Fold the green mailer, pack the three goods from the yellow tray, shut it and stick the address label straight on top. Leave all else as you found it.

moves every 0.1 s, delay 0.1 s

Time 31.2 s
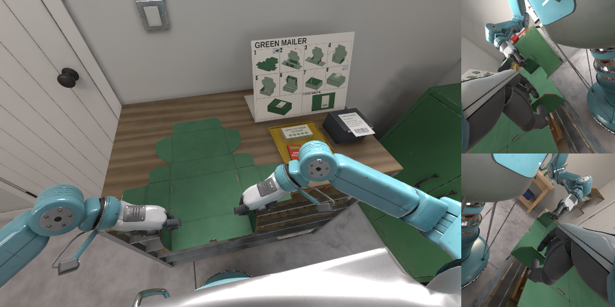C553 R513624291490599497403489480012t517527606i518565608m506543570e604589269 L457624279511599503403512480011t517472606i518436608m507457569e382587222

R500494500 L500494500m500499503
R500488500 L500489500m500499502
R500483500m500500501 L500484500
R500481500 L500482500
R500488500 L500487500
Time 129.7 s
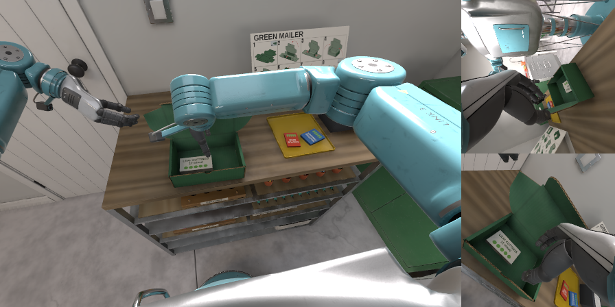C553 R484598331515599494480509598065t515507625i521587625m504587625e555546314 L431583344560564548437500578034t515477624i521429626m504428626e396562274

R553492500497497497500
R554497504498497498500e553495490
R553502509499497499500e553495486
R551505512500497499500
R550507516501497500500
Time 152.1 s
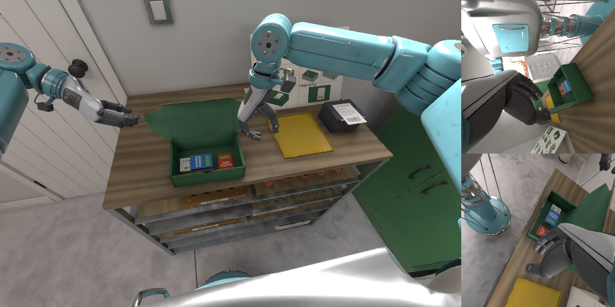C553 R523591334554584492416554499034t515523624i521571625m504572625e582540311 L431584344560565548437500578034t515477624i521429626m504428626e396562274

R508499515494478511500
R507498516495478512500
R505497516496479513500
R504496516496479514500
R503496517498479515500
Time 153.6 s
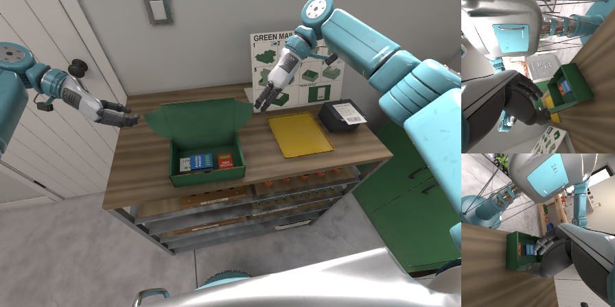C553 R525585358467593515447495415034t515523624i521571625m504572625e580547311 L431584344560564548437500578034t515477624i521429626m504428626e396562274

R501499505510488520500
R500501502511489520500
R501502499512491520500
R501503497512492518500
R502502498508495512500e511507495
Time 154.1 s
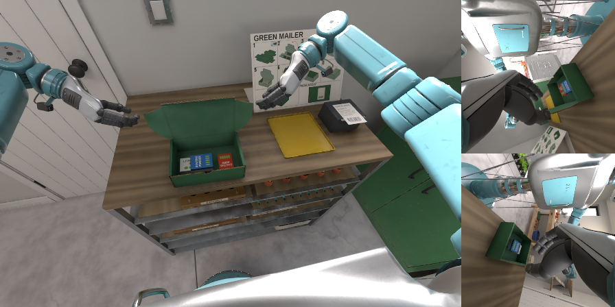C553 R524584359433571522467497406034t515523624i521571625m504572625e583554309 L431584344560564548437500578034t515477624i521429626m504428626e396562274

hold
hold
hold
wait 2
R499501500
hold
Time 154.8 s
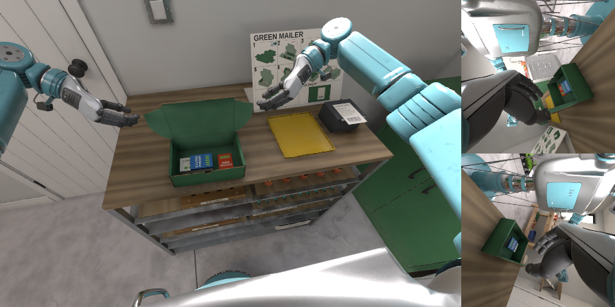C553 R524584359427565523470500405034t515523624i521571625m504572625e586555307 L431584344560564548437500578034t515477624i521429626m504428626e396562274

R500501500
hold
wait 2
R488510505500500499500 L512510509499497501500
R476519509500501498500t500502500i500498500m500498500 L523520517499493501500t500496500i500504500m500503500
R472522510499503499500t500505500i500496500m500495500 L524524519499493501500t500495499i500504499m500502499
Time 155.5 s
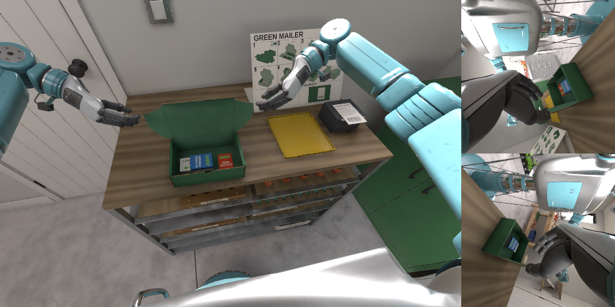C553 R522585360427565523470500405034t515523624i521571625m504572625e584556308 L432585345559565549436500577034t515477624i521429626m504428626e397562275

R478519507500504500500i500496500 L517520515500494500500t501487497i500509497m500505498
R488511503500503500500t500504500i500496500m500495500 L510511508500497500500t500496500i500505500m500505500
Rt499504500i500496500m500495500 Li500502501m500503501
Ri500496500m500495500 Lt499501501i500501501m500503501
Rt500504500i500496500m500495500 L500500500t500498501i500504500m500505500
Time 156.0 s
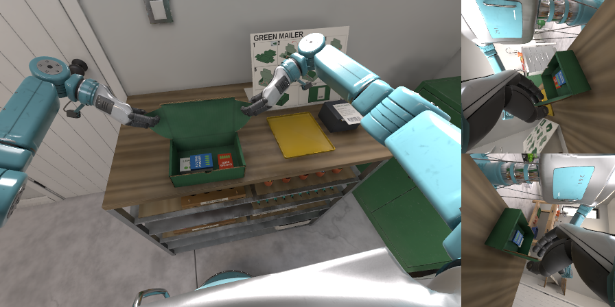C553 R513593363429566525466499406022t515529624i521565625m504565625e577558310 L440593351554566552430500572019t515470624i521436625m504434625e403566277

R500500500t500504500i500495500m500495500 Lt500497500i500505500m500505500
Rt500504500i500495500m500495500 Lt500496500i500505500m500505500
Rt500504500i500495500m500495500 Lt500495500i500505500m500505500
Rt500504500i500495500m500495500 Lt500501500i500505500m500500499
Rt500499500i500495500m500495500 Li500505500m500499499
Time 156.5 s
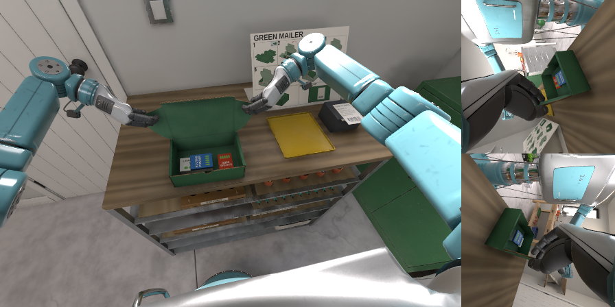C553 R513593363429566525466500406009t515534624i521558625m504557625e577558309 L440593351554566552430500572011t515467624i521443625m504440626e403566277

Rt500499500i500495500m500500499 Li500505500
Rt500503499i500498500m500498499 Lt501486496i500507497m500505499
Rt502517495i499493497m500495498 Lt503473490i499514492m501510496
Rt503529488i499485492m501490495 Lt504466484i498519489m501513495
Rt504534483i499481489m501486493 Li498520489
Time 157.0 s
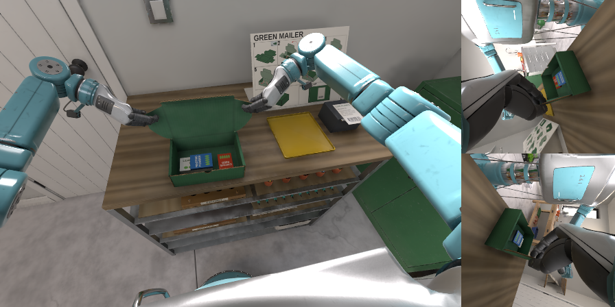C553 R513593363429566525466500406003t515536624i521551625m504556626e577558309 L440593351554566552430500572002t516462623i521449624m504442625e403566277

Rt504531484m501486492 Lt504472486m500511495
Rm501485492
Ri499482490
R501500500500502500500m501486493
R500500495500507500500 L501500496e493502494
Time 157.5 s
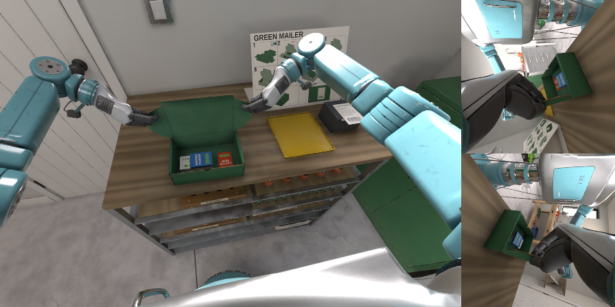C553 R513593363429566525466499406000t515539623i520550624m504555625e577558310 L440593351554566552430501572000t515460623i521449624m504443625e403565277

R500500489500513500500 L503500491500497500500
R499500485501519501500 L505500488501488500500
R497500484501523502500e545509475 L507500487502480499500
R494500484501525502500 L509501487502476499500
R492501485501525502500 L511501488502475498500
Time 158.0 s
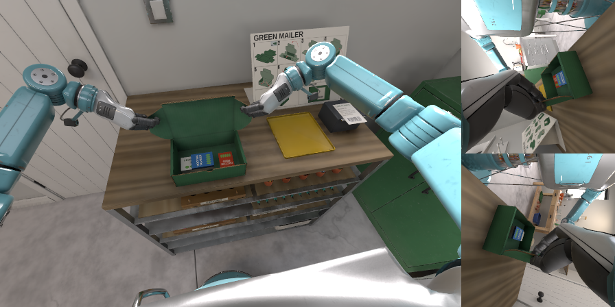C553 R513593358438565543444501417000t514539623i520550624m501554625e593563301 L442593347546565560421500561000t515460623i521449624m504443624e395573267

R491500487502525503500 L513500490502475498500
R490500488502525503500 L515500492503475499500
R489500489502523502500 L515500494503477499500
R488500491502521502500 L515500496503479499500
R487501493503520502500 L514500498503480499500
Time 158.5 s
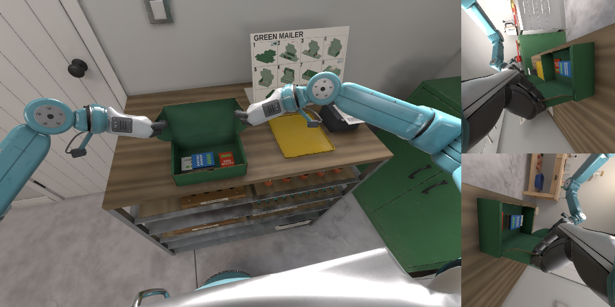C553 R510593353459562566415501447000t515539623i520550624m501553625e605562293 L447594343518562576403499524000t515460623i521449624m504445624e388581252

R486501494504520502500e491521498 L515500499504480499500
R485501495504520502500t503529485i499480489e482537496 L515500500505480500500
R485501497505522502500e472544495 L516500502505478501500
R487502498506523502500 L515502501506478501500
R493506491508516501500 L511505493508486501500
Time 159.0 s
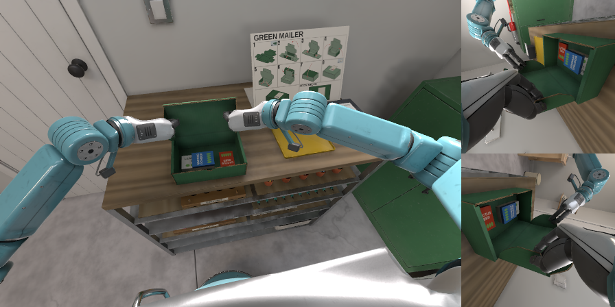C553 R503593350487556582401500484000t516540623i520552624m501551624e599574291 L453593343486556582401500483000t516460622i521448624m504447623e395590250

R500511484509507500500 L506510484509495502500t502473487i498522488
R504516479511501500500 L504515479510500503500
R506520478512498500500t502528486i499478488 L503519478511502504500
R507523479512496500500 L502523478511504505500
R507526482512494500500 L500526480511506504500
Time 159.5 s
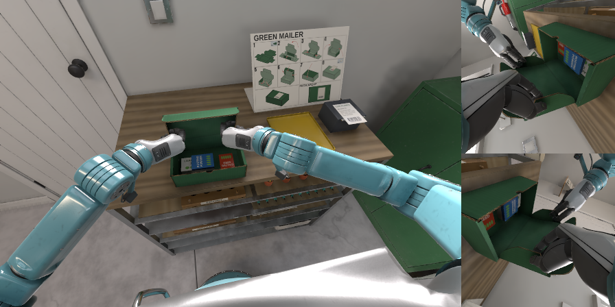C553 R503598342496540591400499496000t516540623i520552624m502551624e597587282 L456598336475540588404502472000t517460622i521448625m504447623e400600237

R506527485511495500500 L499527484511505504500
R506527489511497500500 L499527487510503504500m500504498
R505526492509498500500 L499527490508502503500
R505524494506499500500t501528486 L499525492506502502500
R503517498503500499500 L499517496
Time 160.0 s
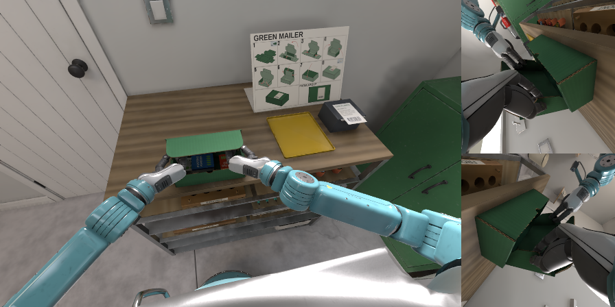C553 R505608335488520597401499488000t516540623i520552624m502550623e601595265 L456608328481520596402501480000t516460622i521448625m504448622e400603220

hold
L499505501
R502504502
Rt500521491i499483492m502494497
Rt500506498i500495498m501498499
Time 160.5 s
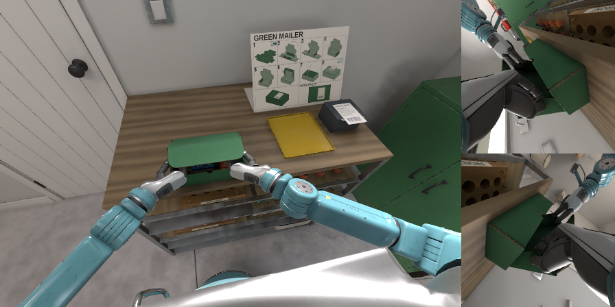C553 R505611334487516598401500487000t516540623i520552624m502550623e600597260 L457611326482516597402501481000t516460623i521448625m504447622e401604217

Rt500499500i499501500m500501500
Ri498502500
Rt500500499i499503500m499502500
Rt500499499i500503500m499502500
R500501501t501495500i500507500m499509500
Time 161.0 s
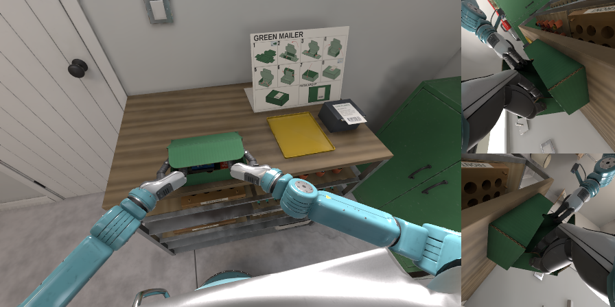C553 R506612334488517598401500487002t515536623i520554625m502552623e600597260 L456611326482516597402501481000t516460622i521448625m504447622e401604217

Rt501491500i500509500m501512501 L499504501
Rt501490501i501508501m501510502
Rt500493501m502506502
R500500499t500499501m502502501
R501499492t500503500i500501500m502501500
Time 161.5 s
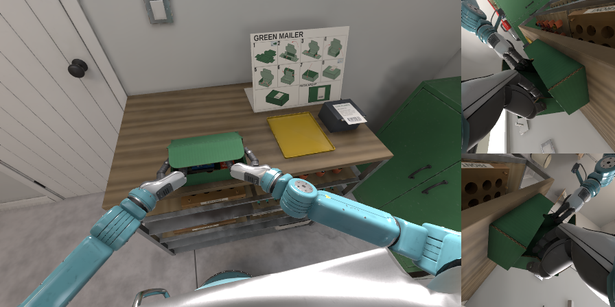C553 R506612334488518598401500488024t515525624i521564625m502564625e600597260 L457611326482516597402501481000t516460622i521448625m504447622e401604216

R503497484 Li498523487m500504499
R507495476
R513495475498500502500t500497500i500504500m500504500
R527495486492501508500t500491500i500510500m500510500
R538495501486503513500t500486500i500514500m500514500
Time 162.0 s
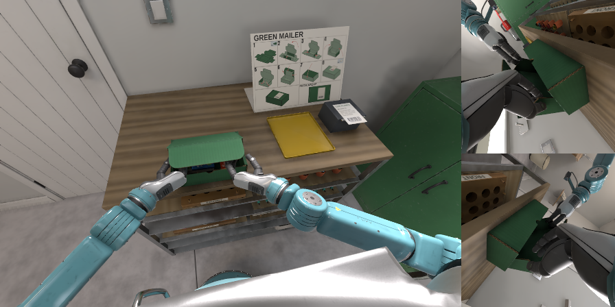C553 R508611326488518598401500488023t515528624i521565625m504565625e604596254 L457611326482516597402501481000t516460622i521448625m504447623e401604216

R536493510483504515500t500486500i500513500m500513500
R526489514482505514500t500491500
R515485517481507513500i500504500m500504500
R507483518481508513500
R498481518481509513500
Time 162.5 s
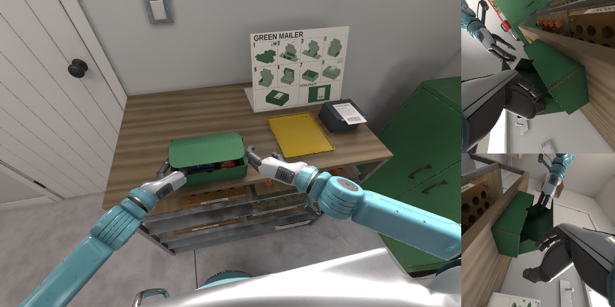C553 R523607329487544589404473500056t515511624i521582625m504582625e616584253 L456611326482516597402501481000t515459622i521448625m504447623e401604216

R492480518481509512500
R485478516481509511500
R480477514481510511500
R476477511481510511500e471511534
R473478508481510511500e465512534
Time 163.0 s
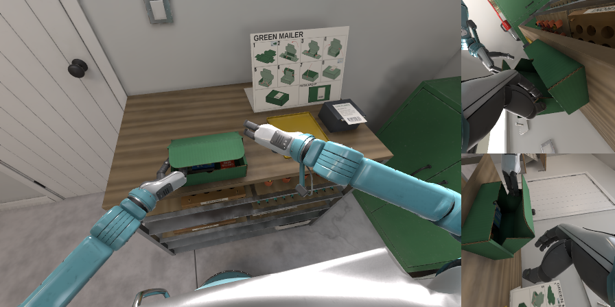C553 R519597337489569571414457528057t515511624i521583625m504583625e611583268 L456611326482516597402501481000t515459622i521448625m504447623e401604216

R472479506481511510500
R470479503481512510500
R469481499482512511500
R469483496482512511500
R471485493482511510500
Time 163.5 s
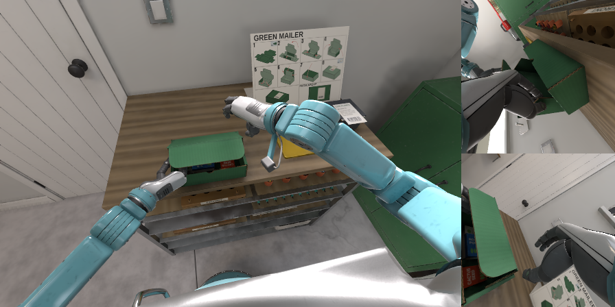C553 R503586338485587547432457559057t515511624i521583625m504583625e588590285 L457611326482516597402501481000t515459622i521448625m504447623e401604216

R472487491482511510500 Lt502474487i498524486m501503499
R473491489482512510500
R475495488482512510500
R478500487482512510500e469502502
R481504486481512510500e482498504
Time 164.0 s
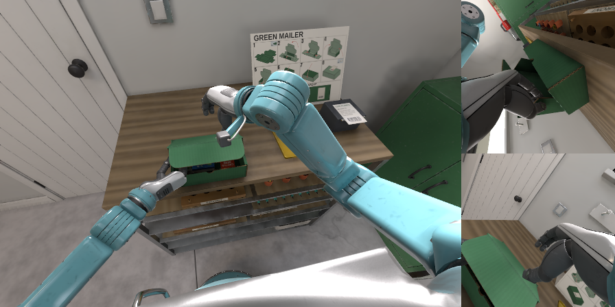C553 R488581332475595520454470584057t515511624i521583625m504583625e564592292 L457611326482516597402501481000t515460622i521448625m505447623e401604216

R484508487481512510500e492496505
R487513490481511510500e499497503
R491519494481511510500e502503498
R494520497483510509500e500508492
R497514499489507505500
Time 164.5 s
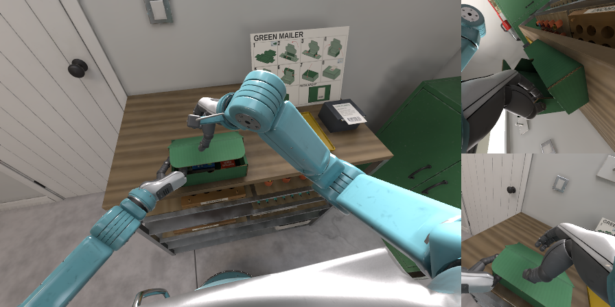C553 R479586325459591495477495597057t515511624i521583625m504583625e559592293 L457611326482516597402501481000t515460622i521448625m505447623e401604216

hold
hold
hold
hold
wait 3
R501508505501499500500
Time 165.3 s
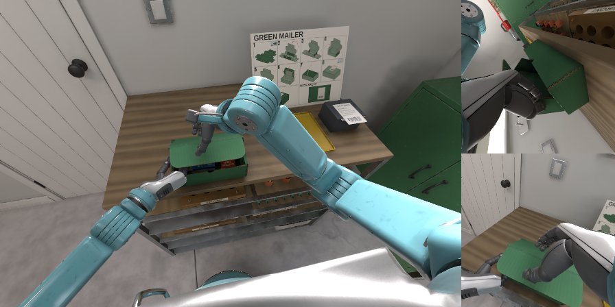C553 R478589325454588489483504599057t515511624i521583625m504583625e558593291 L457611326482516597402501481000t515460622i521448625m505446623e401604216

R502516509502498501500
R502517507502499501500
R501513502 Lt502480491i498519490m500503499
R500509499 Lt501493498i499507498m500501500
R500507498 L499504500t500501500i500499500m500499500
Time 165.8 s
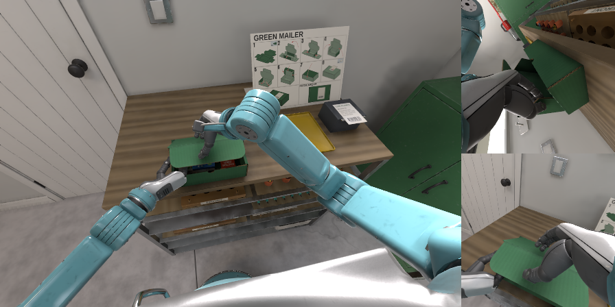C553 R479596327454588490482501598057t515511624i521583625m504583625e562596288 L457611326482516597402501481000t515460623i521448625m505446623e401604216

L500502494t500501500i500499500m500499500
L501500486t500501500i500498500m500498500
L501497476t500502500i500498500m500498500
Rt499501500 L498496471499499500500t500502499i500498499m500498500
L486497475492497494500t500508500i500490499m500491500
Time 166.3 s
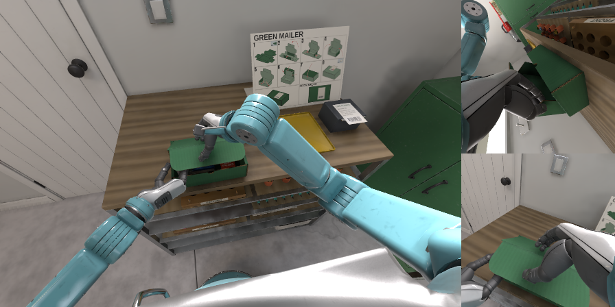C553 R479597327454588490482501598058t516510624i521583625m504583625e563597287 L457611319481518597402501481004t515463623i521444625m505443624e401603211

L474500483485495489500t500514501i500483499m500485501
L471505493481494486500t500519502i500481501m500481502
L475509500480493486500t500520501i500482501m500481501
L480507509480492487500t500519501i500483501m500481501
L483505517480491488500t500519500i500483500m500482500
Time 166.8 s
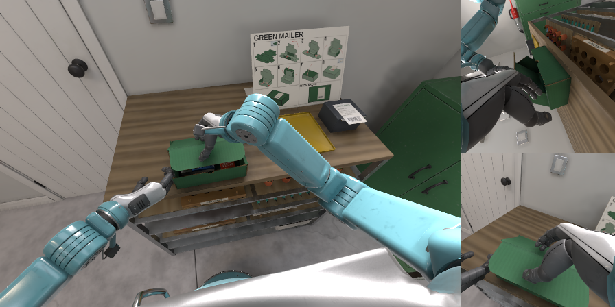C553 R479597327454588490482501598058t515510624i521583625m504583625e563597287 L445614313479549585406513469051t515485624i521420625m505420625e392596206

Rt500501501 L486500526480491487500t500514500i500487500m500487500
L489494532480491487500e501500544
L494487538481490487500e508501552
Rt500501500 L499483542481490487500e513500559
L504482544481490487500
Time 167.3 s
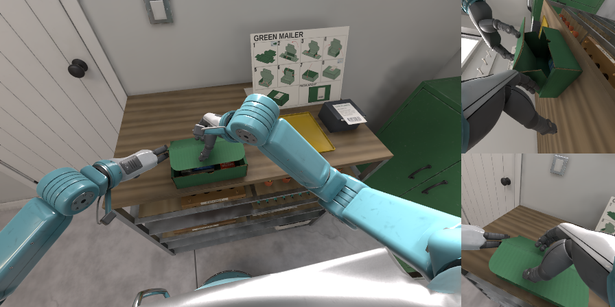C553 R479597327454588490482501598057t515511625i521583625m504583625e563597287 L439613328482579558417519448083t515502624i521405626m505404625e390595227

L508485544481490487500
Rt500500499i500499500 L515493542481490487500
Rt500503499i500497500m500498500 L521504539481491487500
Rt500500499i500501500m500500501 L527519532483491489500
Rt500499500i500501500m500500501 L528529524485492491500
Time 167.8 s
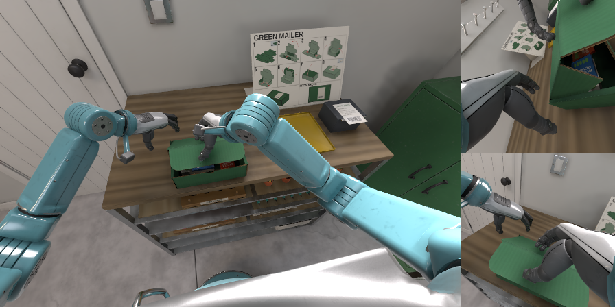C553 R479597327454588490482501598056t515512624i521581625m504583625e562597287 L447610348496597524432514428083t515502624i521405626m505404625e403591257

Rm500501500 L518523513491495494500
Rm500500499 L506510505
L500502500
L500501499500500500500
hold
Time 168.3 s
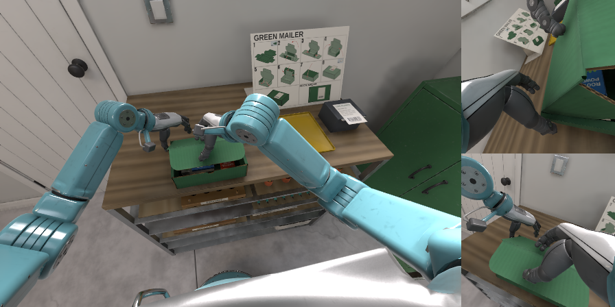C553 R479597327454588490482501598058t515510624i521583625m504583625e563597287 L454617352501599513437511423083t515502624i521405626m505404625e413590265

L500500500
hold
hold
Rt500501500 L499500500
L498499500
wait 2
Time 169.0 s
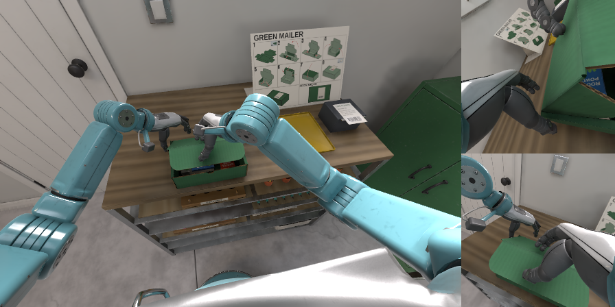C553 R479597327454588490482501598058t515510624i521583625m504583625e563597287 L454617352501599512437510423083t515502624i521405626m505404625e412590265

Rt499501500
hold
R500501499501499500500 L500505496
R499502498504498501500 L500514490500499500500
R499505497508498501500 L500517488
R500510494512499502500 L501512490
R501513494515500503500m500499501 L501505494501500500500
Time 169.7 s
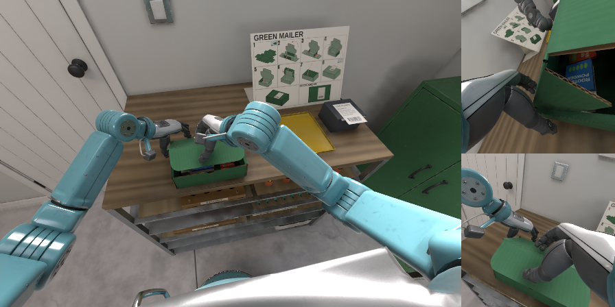C553 R479598326453588496480493598057t515511624i521583625m504583625e564598286 L454622349501599512438510422083t515502624i521405626m505404625e412593261

R501513496516500504500
R501511498514500503500 L500501499
R500509501510500502500
R499509504508500502500
R498511508507500502500
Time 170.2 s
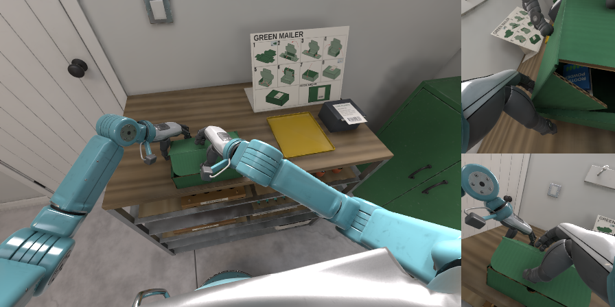C553 R479603326449584516481470593057t515511624i521583625m504583626e571603276 L454623348501599513438511422084t515502624i521403625m505404625e411594259

R498511511503500501500
R497509514497500499500e498495508
R498505513495501499500t499502501e497494511 Li501502500
R499503508
hold
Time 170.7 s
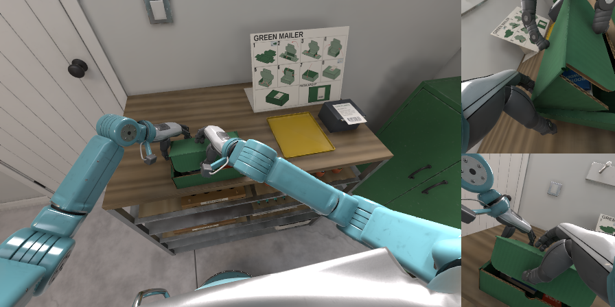C553 R478607330448584516481470594060t515507625i521583625m504583626e572602277 L454623348501599513438511422084t515502624i521404625m505404625e411594259

Rt499505500
Rt499506500
R500503500503500500500
R501507497508500501500t499507499 Li502502501
R501511494511500502500
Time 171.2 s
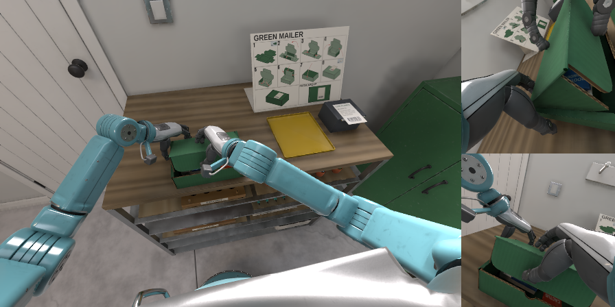C553 R478607330448584518481468593059t515509625i521583625m504583626e572602277 L454623348501599513438511422084t515502624i521404625m505404625e411594259

R502513493512500503500t499506499
R501511493509500502500t499503500i500502500m500502499
R501508495503500500500t499501500 Li501503500
R501505497498500499500t499499500i500503500m500501499
R501504498496500499500t499498500m500501500
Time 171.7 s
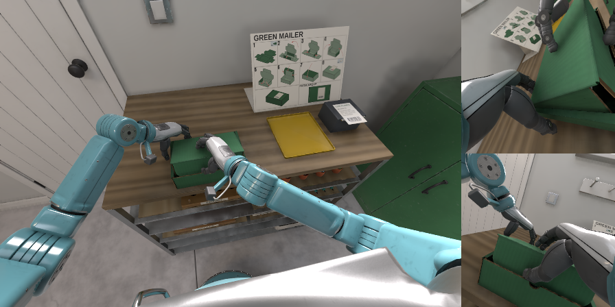C553 R478612327446579528481456588059t515512624i521584625m504586625e575606268 L454623348501599513438511422084t515502624i521404625m505404625e411594259

R501504498495500499500t499497500i500503500m500501500
R501504497495500499500t499496500
R500505497494500499500t500495500i500503500m499500500
R500505497494500498500m499498500
R500506497494500498500t501495500i500503500m499499500 Li501501501
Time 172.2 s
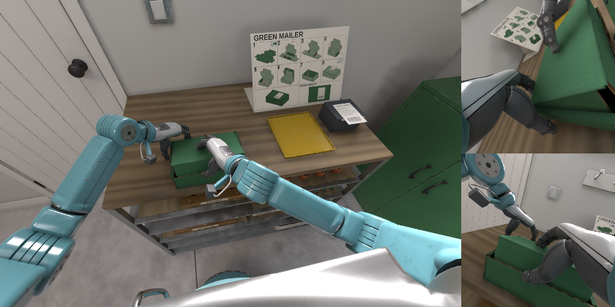C553 R479613326447582522481463591069t514507624i521588626m505592625e575605269 L454623348501599513438511422083t515502624i521405625m505404625e411594259

R501509496493500499500
R501512496494501499500t500497500i500503500m498498501
R501513497495501499500
R501513498496500499500t500499500i500501500m498497501
R501512499m499496501
